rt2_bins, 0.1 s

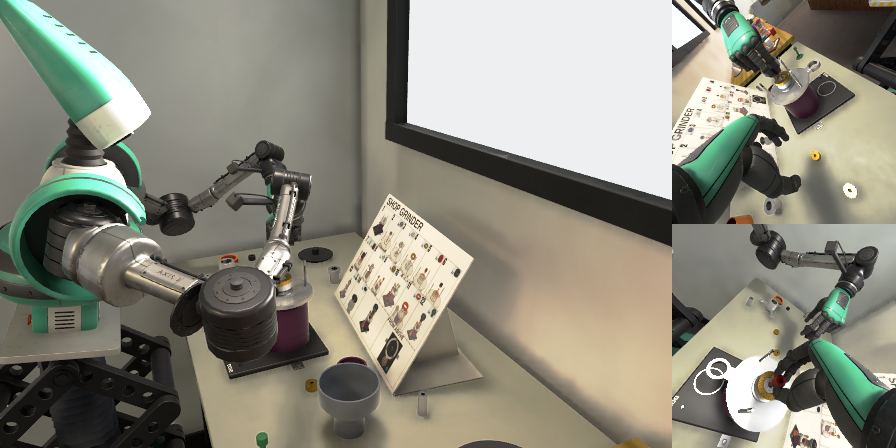R 398 -59 199, 0 0 -100, 10 99 0, 11, tips 15 32 124, 24 58 126, 6 58 126, -10 43 56, -22 42 51. L 457 151 168, 0 -1 -100, -1 100 -1, 55, tips 15 -12 124, 24 -82 126, 6 -81 125, -10 -40 66, -22 -39 60. Base. Camera 153 -1034 651, 34 88 -35, 93 -37 -2

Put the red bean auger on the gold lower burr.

0 128 128 126 128 128 128 255 128 128 128 128 128 128 128 128 128 128 128 128 128 128 128 128 128 128 128 128 128 109 128 128 128 128 128 128 128 128 128 128 128 128 128 128 128 128 128 128
